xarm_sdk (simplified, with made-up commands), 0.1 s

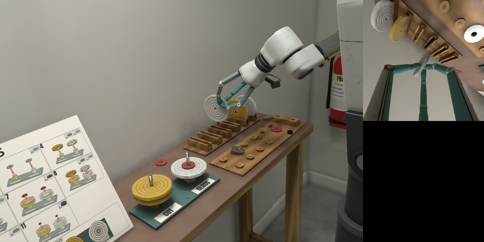R 536 -163 136, 71 12 -69, -22 97 -7, 4, tips 0 -15 198, 4 3 199, -4 3 198. Base. Camera -159 565 515, 72 -57 -39, -65 -75 -10
arm.set_servo_cartesian([535.9, -163.3, 136.4, -174.3, 46.1, -162.8])
arm.set_gripper_position(17)
arm.move_thumb(0.0, -15.0, 198.1)
arm.move_index(3.8, 2.8, 198.7)
arm.move_middle(-4.0, 2.6, 198.3)
base.move(0.0, 0.0, 0.0)

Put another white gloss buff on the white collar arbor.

arm.set_servo_cartesian([501.1, -102.7, 156.1, -145.2, 49.5, -119.9])
arm.set_gripper_position(64)
arm.move_thumb(0.0, 0.9, 192.4)
arm.move_index(-16.8, -10.2, 187.6)
arm.move_middle(16.0, -9.2, 188.1)
